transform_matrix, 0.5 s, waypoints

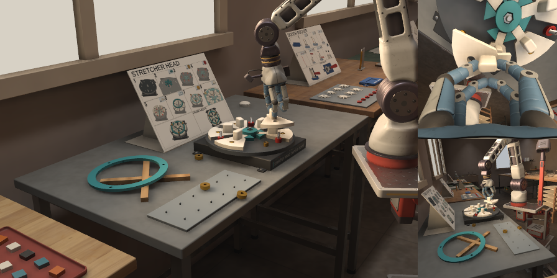R 656 -55 150, -17 -3 -99, 21 -98 -1, 27, tips 18 -21 147, 18 22 147, -18 6 142, -18 -6 142. Base. Camera 771 1427 584, 7 -94 -34, -100 -7 -2
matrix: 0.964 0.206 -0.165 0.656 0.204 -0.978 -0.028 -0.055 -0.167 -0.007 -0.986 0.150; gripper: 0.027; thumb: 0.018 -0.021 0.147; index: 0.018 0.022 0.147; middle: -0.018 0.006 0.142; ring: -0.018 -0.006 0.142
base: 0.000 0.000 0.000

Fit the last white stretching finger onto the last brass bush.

matrix: 0.881 0.450 -0.148 0.696 0.446 -0.893 -0.060 -0.023 -0.159 -0.013 -0.987 0.112; gripper: 0.012; thumb: 0.018 -0.004 0.141; index: 0.018 -0.002 0.138; middle: -0.018 0.000 0.139; ring: -0.018 0.000 0.139
